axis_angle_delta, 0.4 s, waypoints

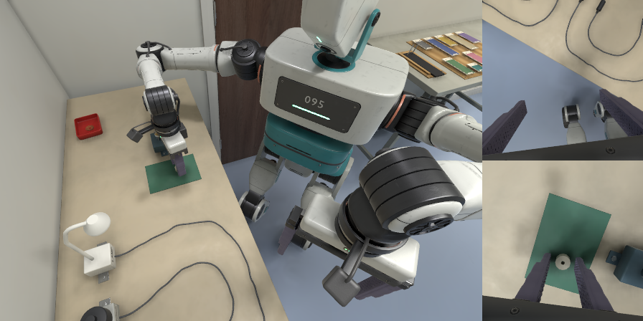R 351 -308 25, 0 0 -100, -47 -88 0, 42. L 485 151 215, 0 0 -100, 0 -100 0, 128. Base. Camera 658 76 654, -54 -29 -79, -51 86 4

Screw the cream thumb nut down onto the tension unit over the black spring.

right position: 0.0 0.0 -0.6; rotation: 0.10 -0.96 -0.25 0.1; gripper: 0.2
left position: 0.0 0.0 0.0
base: 0.0 0.0 0.0
